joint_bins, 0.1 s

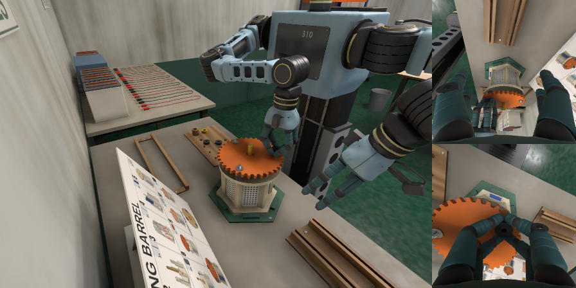R joints 72 -11 -85 93 -108 99 168, 293 146 184, 1 0 -100, -38 92 -1, 0, tips 19 -8 130, 19 8 130, -19 8 130, -19 -7 130. L joints 84 109 -91 130 -71 71 27, 318 331 215, 7 -42 -91, 98 17 0, 112, tips 19 66 131, 19 -66 131, -19 -66 131, -19 66 131. Torso joints 737. Base. Camera 704 511 538, -42 -73 -54, -86 50 -1

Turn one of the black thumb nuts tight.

128 128 128 128 128 128 128 0 128 127 128 128 128 128 128 128 128 128 128 128 128 128 128 128 128 128 128 255 128 128 128 128 128 128 128 128 128 128 128 128 128 128 128 128
